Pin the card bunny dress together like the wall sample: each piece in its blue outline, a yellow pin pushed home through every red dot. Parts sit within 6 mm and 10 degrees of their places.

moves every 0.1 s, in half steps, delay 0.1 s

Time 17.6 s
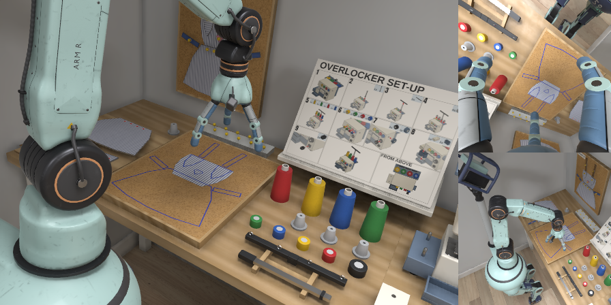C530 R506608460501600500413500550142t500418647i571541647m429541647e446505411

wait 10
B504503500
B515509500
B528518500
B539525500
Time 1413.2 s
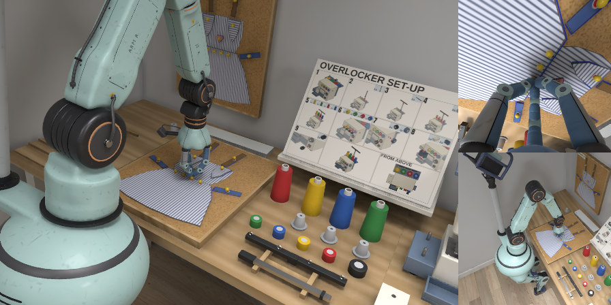C530 R485658501500600501555499583003t500491647i508505647m492505648e462517469

R504486521498552499500m493504499
R503496520500562500500t500496500i504502500
R502500517500564500500
R502502514499564502500
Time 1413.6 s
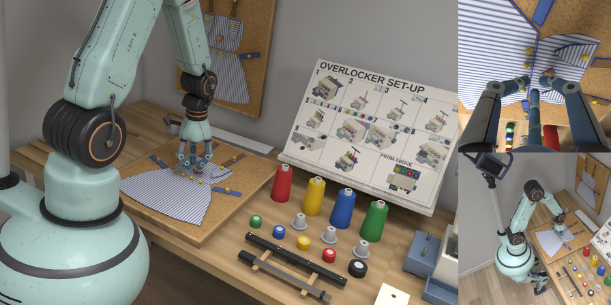C530 R485656505500600501585499552018t500483646i515508646m485509647e461518470

R502502514499564502500
R502502514500564500500
R502502514500564500500
R502502514500564500500
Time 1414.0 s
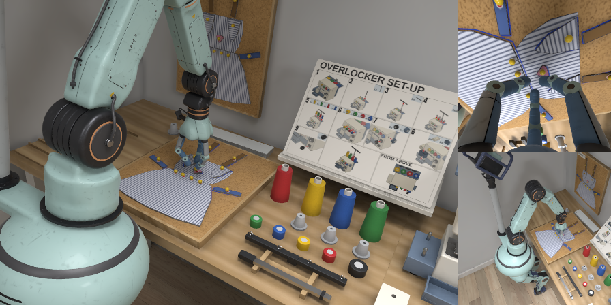C530 R486657508499600500600501507018t500483646i515508646m485509647e462519472

R502502514500562500500
R502502514500564500500
R502502514498562499500
R501500511498552499500
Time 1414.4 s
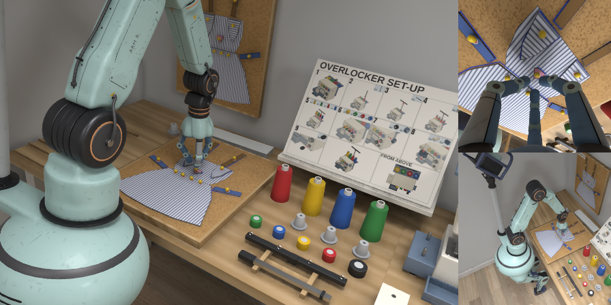C530 R486657511500600500592500460018t500483646i515508646m485509647e462520473

R501500508500538500500
R502500504500520500500
hold
hold
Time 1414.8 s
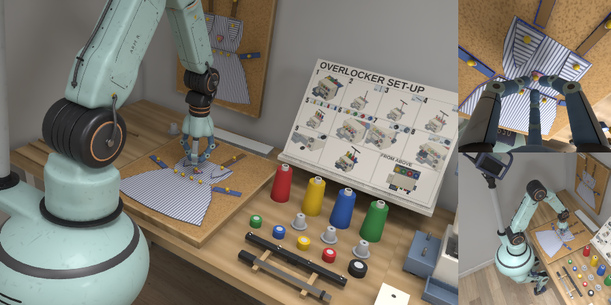C530 R486657513500600500583500444018t500483646i515508646m485509647e462520474

R500512500t500501500i499500500m501499500
R500522500
R500524500m500499500
R502520501
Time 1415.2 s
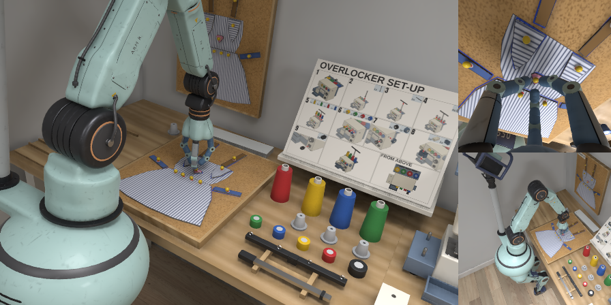C530 R486661513500600500583500445017t500484646i514508646m486508647e464522476

R500512500
hold
R500500500
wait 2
R500502500
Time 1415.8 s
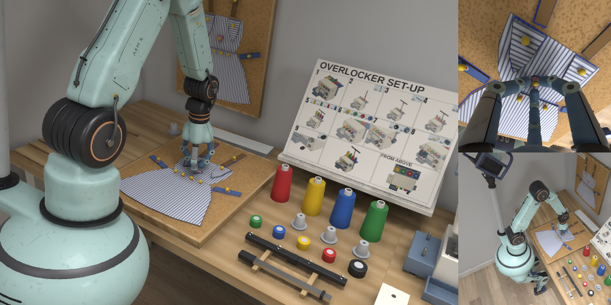C530 R486662513500600500583500445017t500484646i514508646m485508647e465523477

R500504500
R500504500
R500504500
hold
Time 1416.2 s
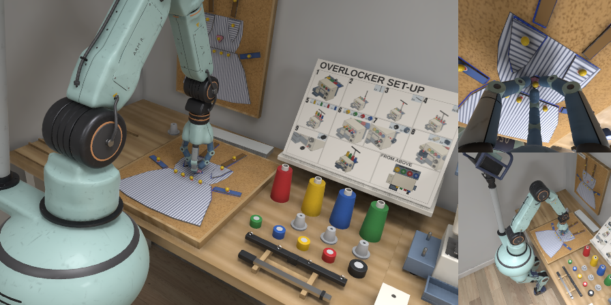C530 R486663513500600500583500445017t500484646i514508646m485508647e465524478

R500502500
R500502500
R500502500
hold
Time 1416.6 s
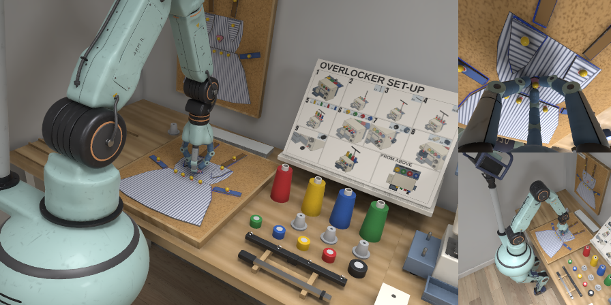C530 R486664513500600500583500445017t500484646i514508646m485508647e465524478

hold
hold
R501500498
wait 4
Rt500505500i496498500m505498500
hold
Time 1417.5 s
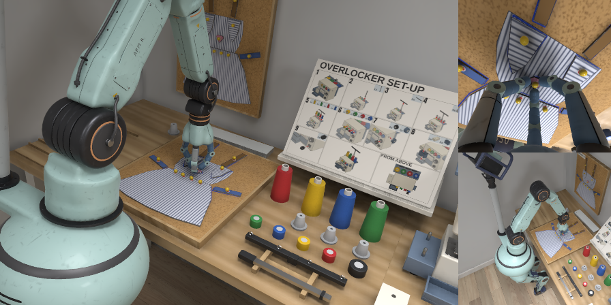C530 R487664513500600500583500445015t500485647i513508646m486508647e465524478

Rt500505500i496497500m505498500
Rt500505500i496497500m505497500
Rt500503500i500499500m501499500
Rt500503498i496498497m505497497
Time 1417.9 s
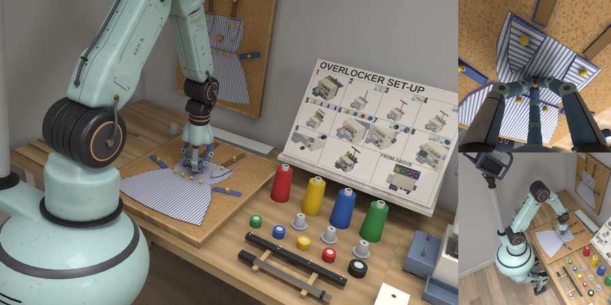C530 R487663513500600500583500445007t500489647i511506647m490506648e465524478

Rt500506496i491495494m509495494
Ri490495494m510494494
Rm508495495
Ri492496496
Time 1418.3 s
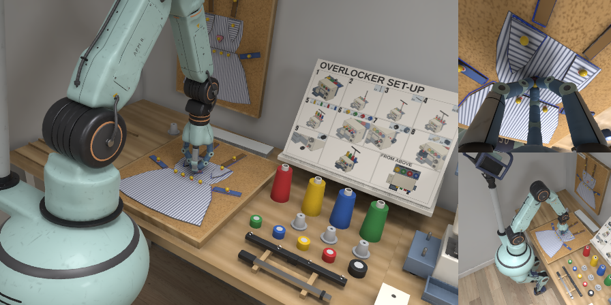C530 R487664513500600500583500445005t500490646i510506646m491505646e465524478

hold
hold
R500498500
R500492500
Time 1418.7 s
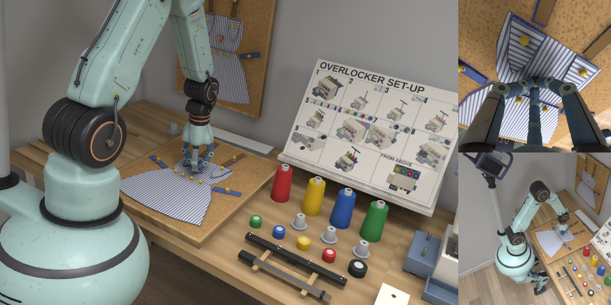C530 R487663513500600500583500445005t500490646i510506646m491505646e465524478

R501478498500496500500
R504466501500492500500
R508470506500482500500
R511484511500470500500
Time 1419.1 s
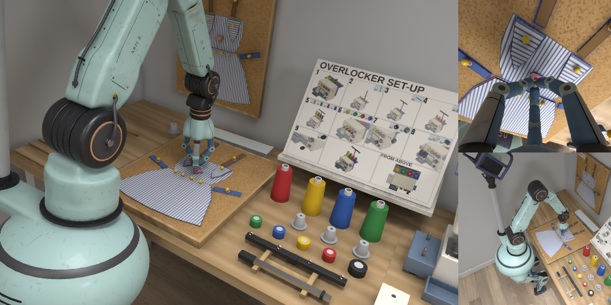C530 R487658513500600500587500451005t500490646i510506646m491505646e463521474

R515492514500464500500
R516494512500464500500
R516494512500464500500
R516492512500464500500
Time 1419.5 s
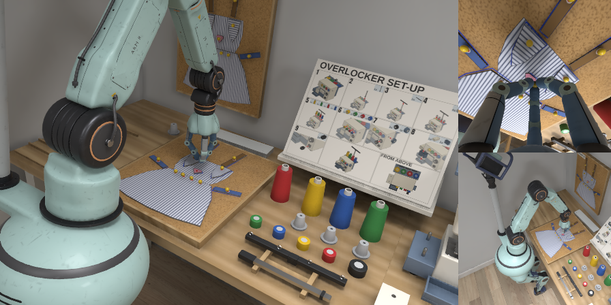C530 R491656516500600500597500476005t500490646i510506646m491505646e464521475

R516492512502464501500
R514494511502464501500
R514494511500464500500
R516492512501464498500
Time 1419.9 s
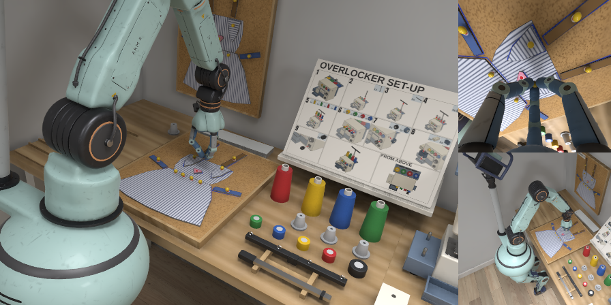C530 R494654518500600500600500504005t500490646i510506646m491505646e465522475

R514492511500464500500
R514494511500464500500
R516494512500464500500
R516494512500464500500
